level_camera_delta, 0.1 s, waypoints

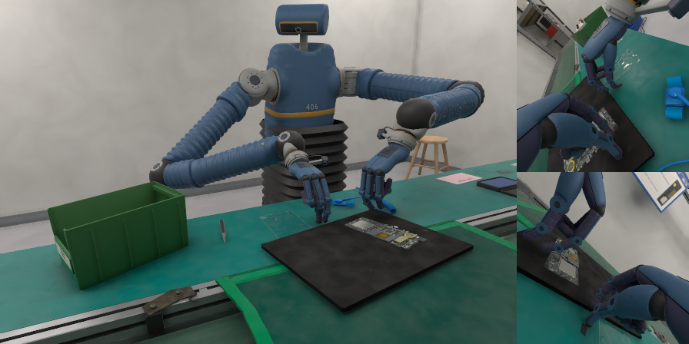R 135 339 745, 9 90 -42, 19 -43 -88, 0, tips 15 34 145, 23 57 142, 0 35 83, -11 31 71. L 282 317 757, 0 100 0, 87 0 48, 2, tips 15 -28 144, 19 -56 142, 3 -35 82, -8 -32 70. Camera 358, -1 28 96, 100 5 0

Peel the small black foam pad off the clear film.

R501507501501500500516t500478499i500499499m500500500r499500500 L500500500500499501499t500500500i501500500m500500500r498500500
